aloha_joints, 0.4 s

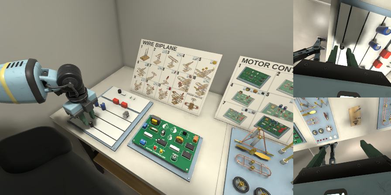R joints 11 128 28 104 128 -90 28, 413 -384 324, 0 0 -100, 0 -100 0, 110. L joints 113 90 -99 123 -96 82 -56, 356 443 49, 1 0 -100, 100 1 1, 28. Torso joints 431. Base. Head 31 41. Camera 172 44 491, 64 39 -66, 52 -85 0
[1.976, 1.575, -1.726, 2.153, -1.667, 1.426, -0.973, 0.25, 0.192, 2.231, 0.481, 1.815, 2.237, -1.577, 0.484, 1.00, 0.431, 0.000, 0.000, 0.000, 0.548, 0.720]

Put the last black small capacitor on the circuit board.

[1.950, 1.569, -1.742, 2.145, -1.690, 1.391, -0.970, 0.25, 0.192, 2.231, 0.481, 1.815, 2.237, -1.577, 0.484, 1.00, 0.431, 0.000, 0.000, 0.000, 0.547, 0.720]
